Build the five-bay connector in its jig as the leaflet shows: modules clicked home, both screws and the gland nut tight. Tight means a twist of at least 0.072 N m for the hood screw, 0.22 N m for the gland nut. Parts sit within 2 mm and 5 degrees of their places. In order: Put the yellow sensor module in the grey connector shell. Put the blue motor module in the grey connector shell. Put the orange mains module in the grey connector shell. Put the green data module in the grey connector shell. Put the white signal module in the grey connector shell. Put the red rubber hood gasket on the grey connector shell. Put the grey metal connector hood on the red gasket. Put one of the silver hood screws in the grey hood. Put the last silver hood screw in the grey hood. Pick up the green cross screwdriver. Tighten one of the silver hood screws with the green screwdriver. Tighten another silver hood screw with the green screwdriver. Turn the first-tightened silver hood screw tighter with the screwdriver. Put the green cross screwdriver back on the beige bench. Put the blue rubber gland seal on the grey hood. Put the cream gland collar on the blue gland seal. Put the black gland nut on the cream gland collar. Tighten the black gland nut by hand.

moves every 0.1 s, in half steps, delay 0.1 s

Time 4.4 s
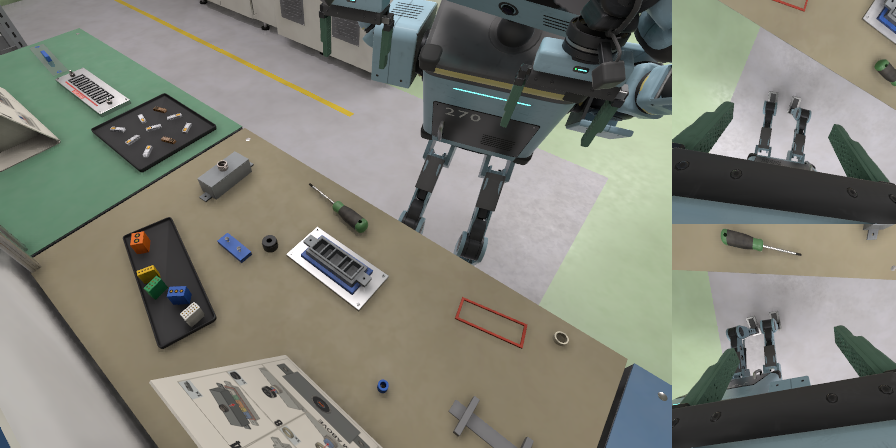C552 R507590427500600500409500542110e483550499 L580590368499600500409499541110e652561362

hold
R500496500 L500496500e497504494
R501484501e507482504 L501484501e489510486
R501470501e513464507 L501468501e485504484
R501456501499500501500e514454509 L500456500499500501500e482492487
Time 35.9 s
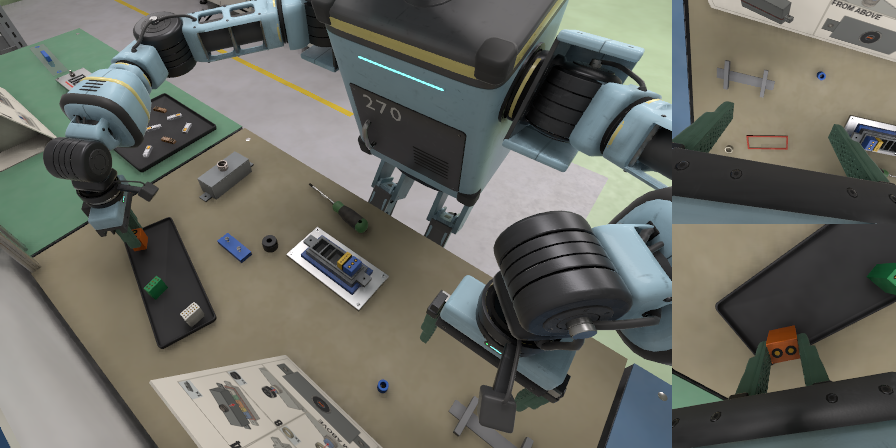C552 R392652363500600500524500403031e410585436 L537612283500600500423500564110e614565294

R542434495500510500500e497466505
R571448490501518498500e499470506
R593460487501524498500e500478500
R610468486500528500500e501484494
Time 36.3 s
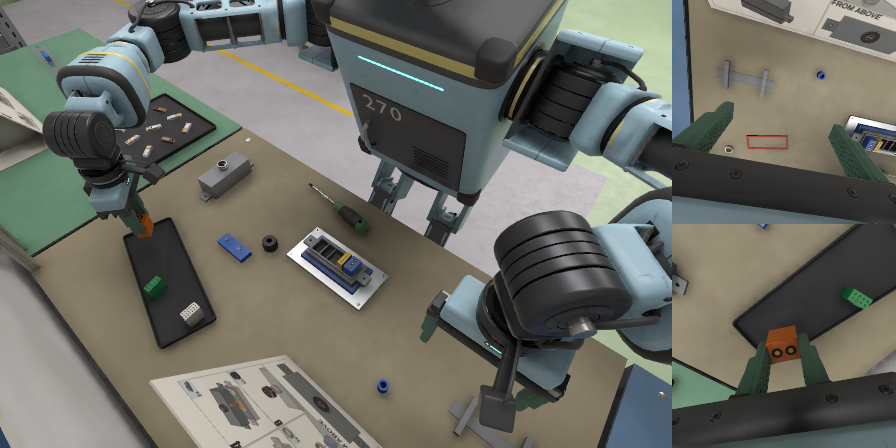C552 R403639361500600500514500401031e409579438 L537612283500600500423500564110e614565294

R615474486500530500500e503486483
R615478486501530498500
R616486484501530498500
R617488483500530500500
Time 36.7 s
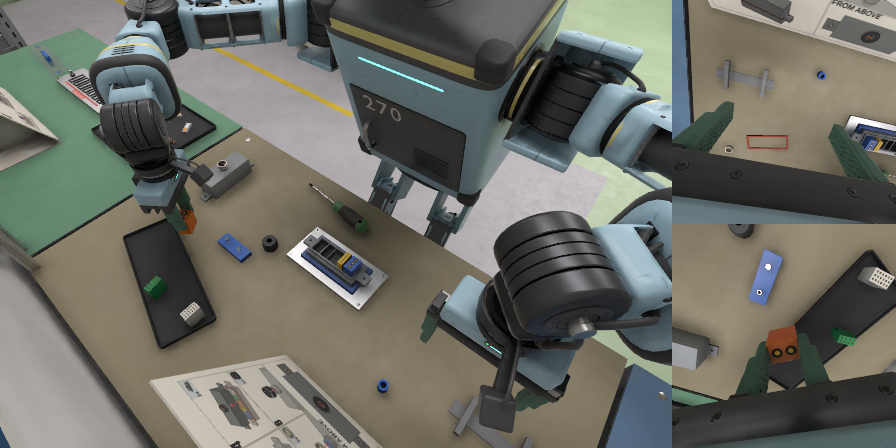C552 R428633359500600500492500400031e410576435 L537612284500600500423500564110e614565294

R619492484500530500500
R620494485498530499500e520490442
R620496485498532499500e526488436
R621498483501532498500e531492428
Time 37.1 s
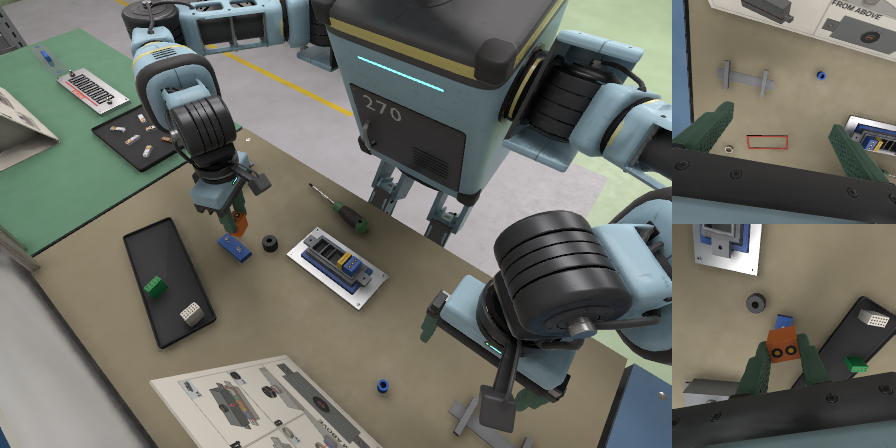C552 R454631356499600500469500405031e414575424 L537611283500600500423500564110e614565294

R623506484501530498500e539500421
R620510485498530499500e543504423
R619512484498530499500e550504423
R612522487500530500500e556510424
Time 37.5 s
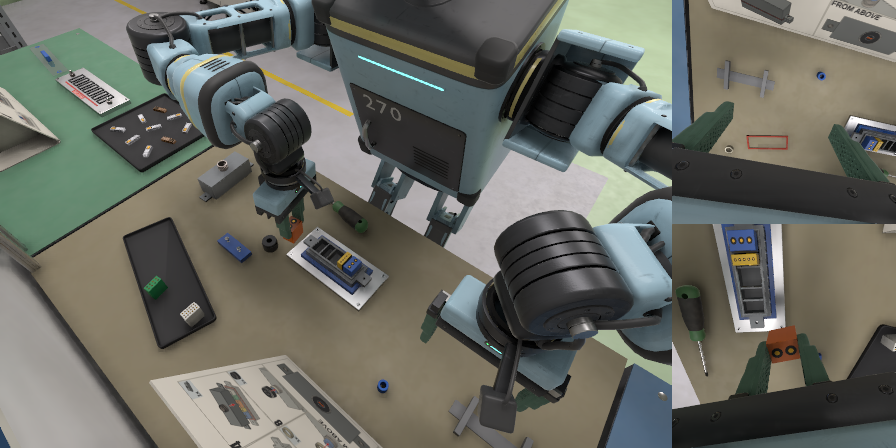C552 R480633353500600500448500414031e422574407 L537612283500600500423500564110e614565294

R588528489500524500500e548514442
R558536492498516499500
R528538496
R508528498
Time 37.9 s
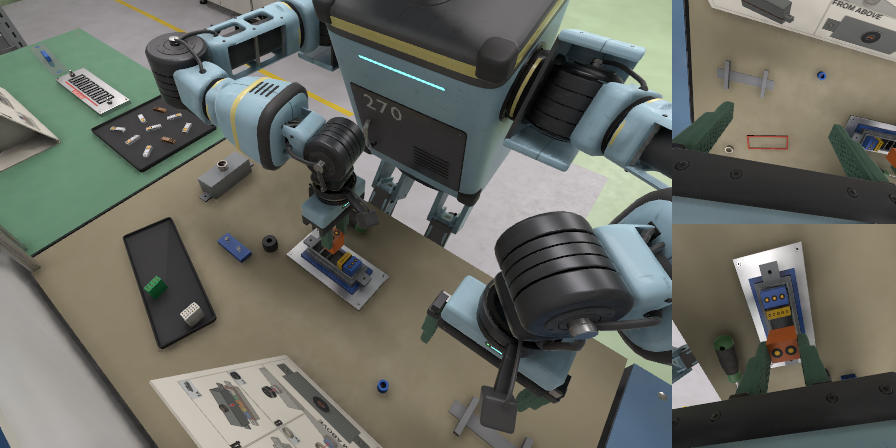C552 R497639352500600500436500423031e433577394 L538612283500600500423500564110e614565294

R500514500
hold
R500500500
hold
R500502500
R500510500500502500500
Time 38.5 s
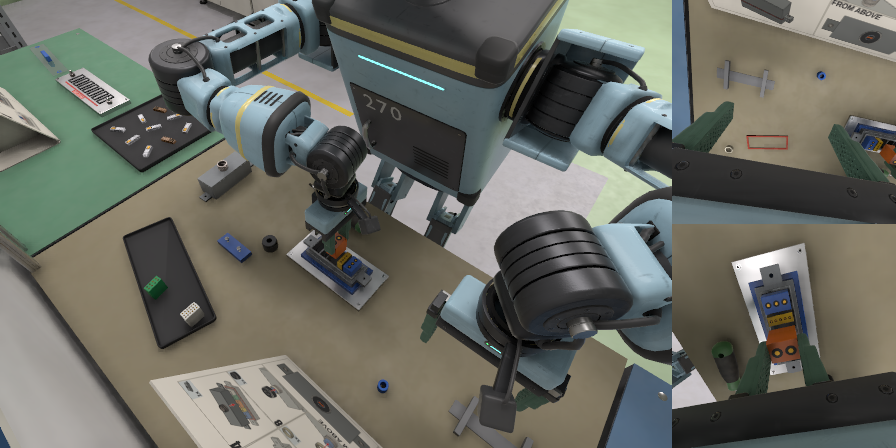C552 R498642351500600500436500424031e434579394 L537612283499600500423500564110e614565294

R500518500
R500524500
R500526500
R500526500
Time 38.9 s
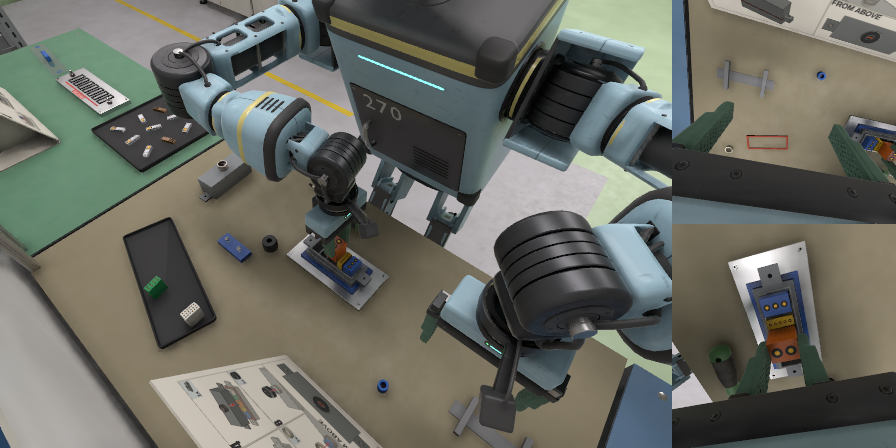C552 R498645351500600500435500424031e434581393 L537612283499600500423500564110e614565294

R500526500
R500524500
R500526500
R500524500
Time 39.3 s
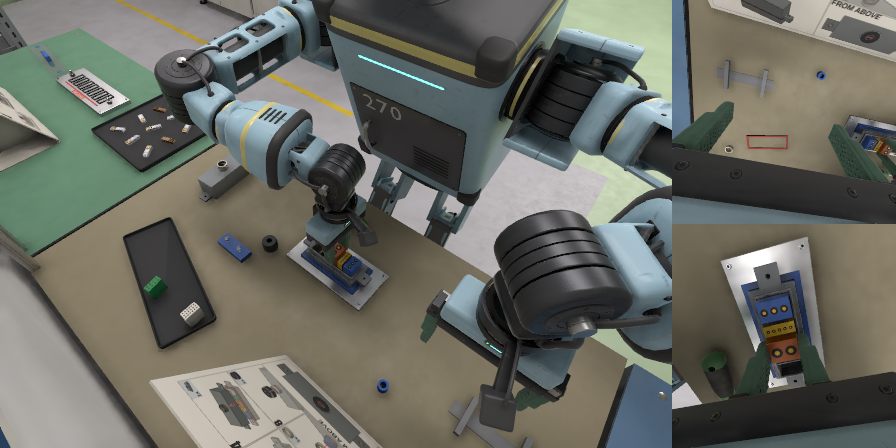C552 R498650351500600500435500424031e434584393 L537612284499600500423500564110e614565294

R500524500
hold
R500514500
R500508500
R500504500
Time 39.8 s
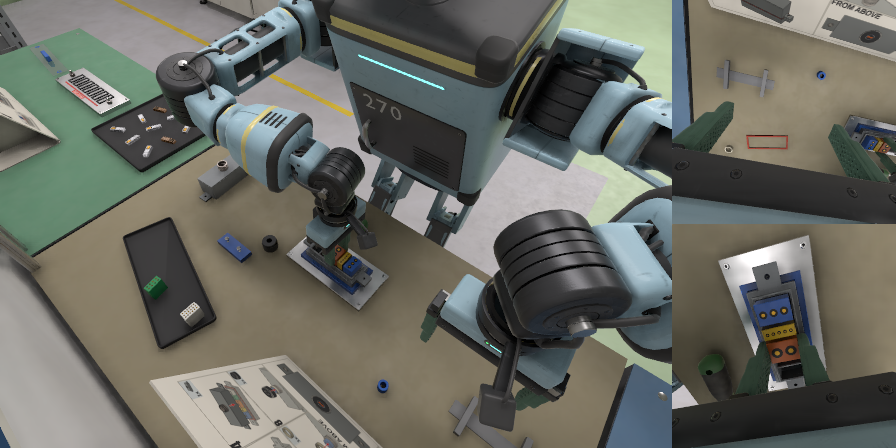C552 R498652351500600500435500424031e434585393 L537612284500600500423500564110e614565294

R500502500
R500502500498500499500
hold
hold
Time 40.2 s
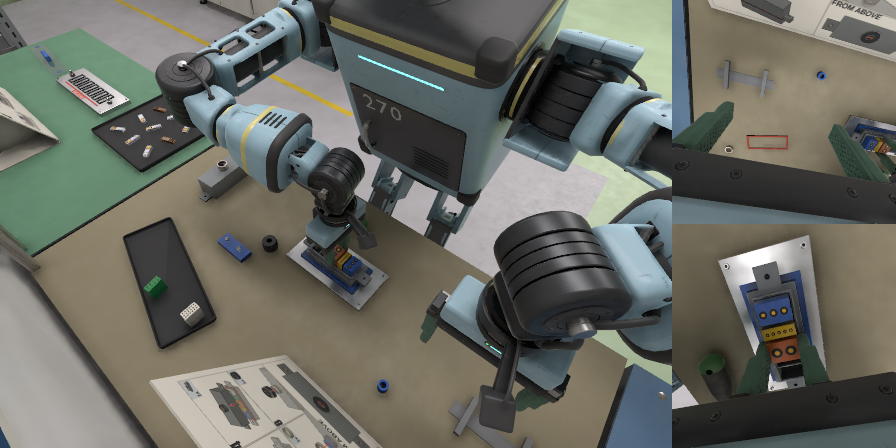C552 R498652351500600500435500424031e434585394 L537612283500600500423500564110e614565294

R500502500500500500510
hold
hold
hold
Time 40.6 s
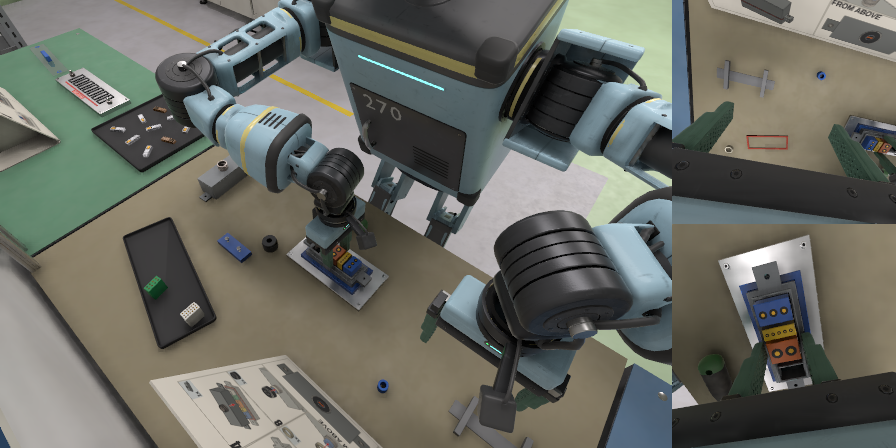C552 R498652351501600500435501424041e434586394 L537612283499600500423500564110e614565294

R500498500
R500486500
R500470500
R497448498e495464501
R487436495500500500503
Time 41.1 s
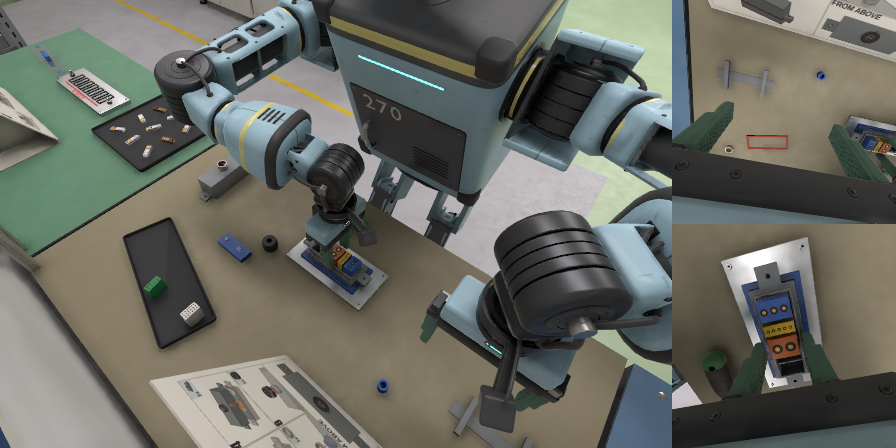C552 R498649351501600500435500424041e434584394 L537612283499600500423500564110e614565294

R458444485500498500500
R426460475500496500500
R401476467500496500500
R388488462500494500500
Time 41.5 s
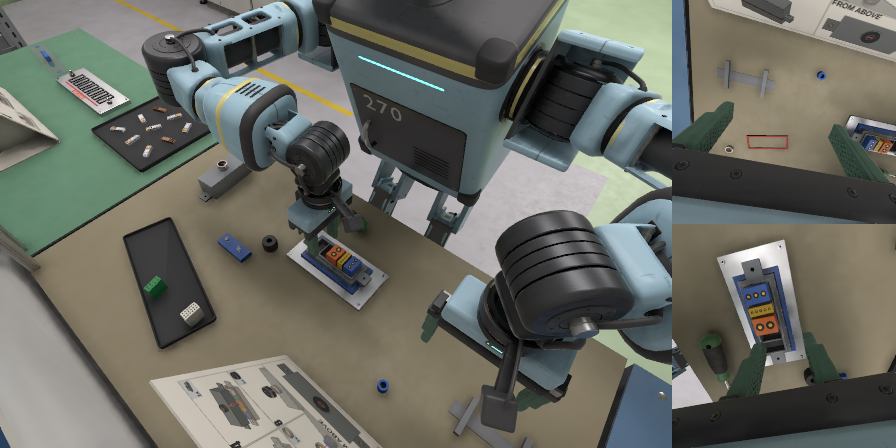C552 R489637348501600499436500423044e429577398 L538612283499600500423500564110e614565294

R385496463502494501500e476494532
R386500466502494501500e481494528
R383504471500494500500
R381514477500494500500
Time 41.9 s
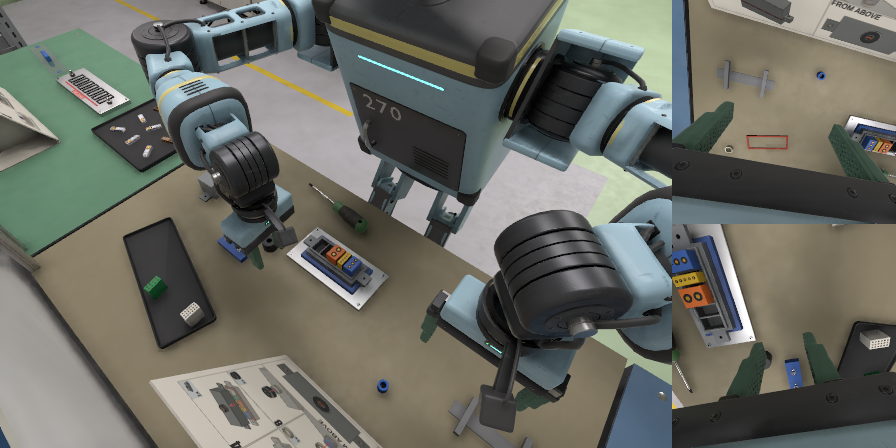C552 R464635339501600500440500420044e424576405 L537611283499600500423500564110e614565294

R379516480499494502500
R380518483499494502500
R382526489499494502500
R386534496499494502500e495514509
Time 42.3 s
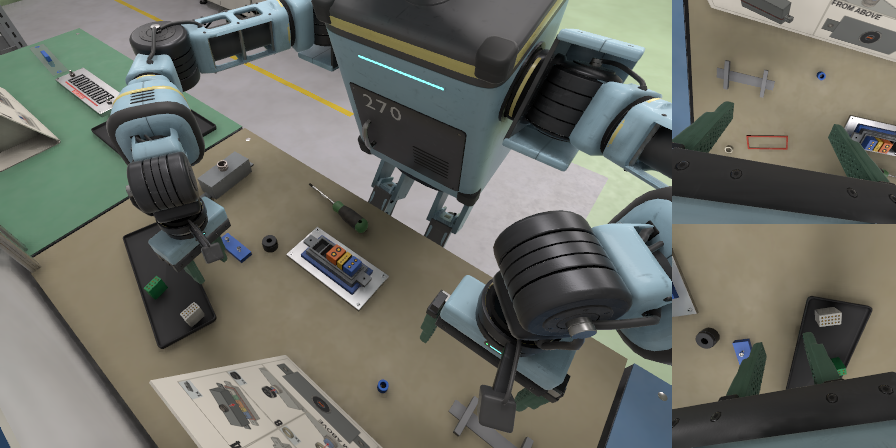C552 R438639334501600500443501418044e421579409 L537612283499600500423500564110e614565294

R395540506499494502500e494514506
R405544512
R431536511500496500500
R459520506
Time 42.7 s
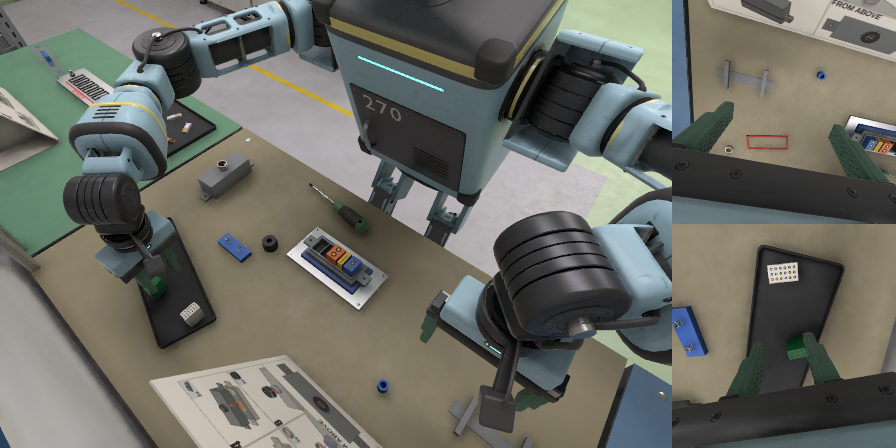C552 R415647335500600500446500416044e420583411 L537612283500600500423500564110e614565294

R483508502
hold
R500500500
hold
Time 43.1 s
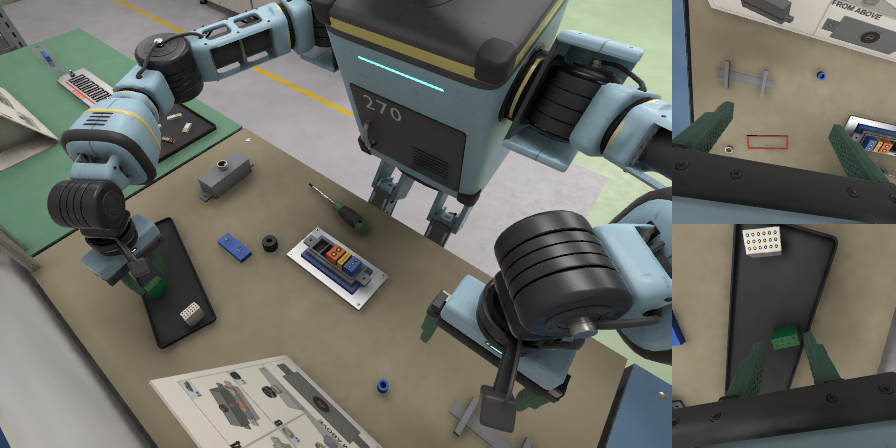C552 R409650335500600500448500415044e420585411 L537612283499600500423500564110e614565294

R500502500
R497512501
R495522501499500502500
R495528501
R497526501
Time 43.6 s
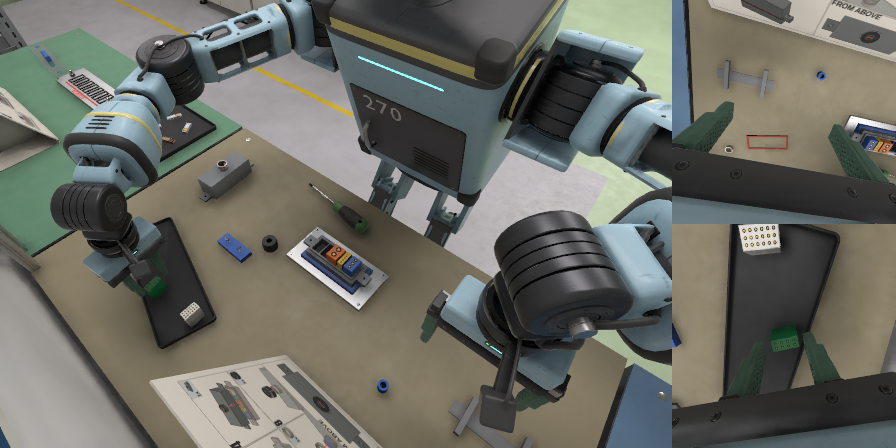C552 R409653335500600500448500415044e420586411 L537612283499600500423500564110e614565294

R500516500
R500506500500500500460
R500500500500500500460
R500500500500500500460
